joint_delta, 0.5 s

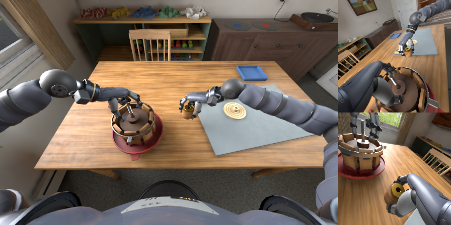R joints 66 52 -77 113 82 -47 14, 471 -81 101, -18 24 -95, 67 74 6, 45, tips 15 16 124, 24 76 125, 6 76 125, -10 43 56, -22 42 51. L joints 56 71 -54 130 91 -55 17, 407 155 187, -16 -29 -94, -74 67 -9, 64, tips 15 -7 124, 24 -86 125, 6 -86 125, -10 -40 66, -21 -39 60. Torso joints 616. Base. Camera 124 1 569, 60 1 -80, 2 -100 0

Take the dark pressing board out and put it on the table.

R442529474430551568357485t501515498i499493499m500492498r500500500l501499501 L482502490499483518493501t500500500i500500500m500500500r500500500l500500500 B500500500
